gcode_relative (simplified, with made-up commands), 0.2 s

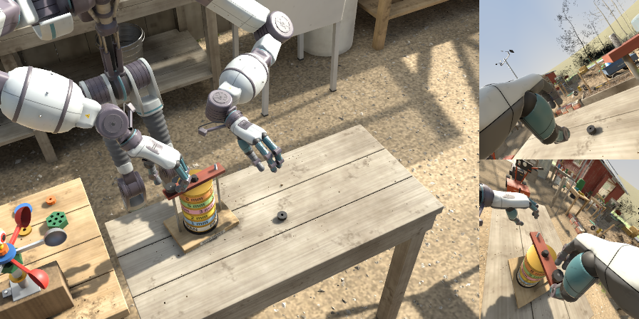R 614 -123 1029, -1 0 -100, 76 65 -1, 47, tips 21 25 153, 34 92 155, 9 92 155. L 650 191 933, 60 14 -79, -77 -16 -62, 59, tips 22 -18 154, 33 -97 155, 9 -98 154. Base. Camera 1568 -449 2088, -61 36 -71, 55 83 -5

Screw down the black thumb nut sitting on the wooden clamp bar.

T1 G91 G1 X0.2 Y-1.3 Z0.2 A0.5 B0.2 C5.4 S46.7
T2 G91 G1 X0.0 Y0.0 Z0.0 A0.0 B0.0 C0.0 S58.6
